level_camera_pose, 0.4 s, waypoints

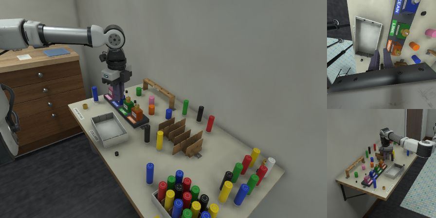R -148 380 627, 1 100 0, 49 0 87, 12. Base. Camera 521, 4 56 83, 100 -7 0
R463595407501600500549500587012 B500500500

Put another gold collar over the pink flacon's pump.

R449595415500600500566500575039
